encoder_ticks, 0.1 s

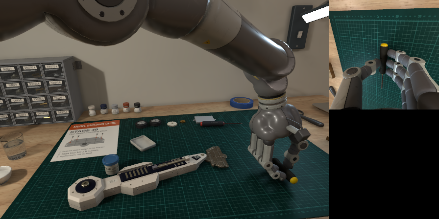R joints 15 81 4 33 -33 64 -160, 848 -233 43, 16 -20 -97, -69 67 -26, 14, tips 0 -21 176, 30 16 178, 0 16 178, -30 16 178. Torso joints 768. Camera 301 -308 396, 70 61 -37, 64 -77 -4
2215,2972,2095,2421,1672,2778,231,14,0,-21,176,30,16,178,0,16,178,-30,16,178,768

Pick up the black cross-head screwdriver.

2183,2968,2058,2390,1632,2853,197,0,0,-7,170,30,7,175,0,9,176,-30,7,175,768
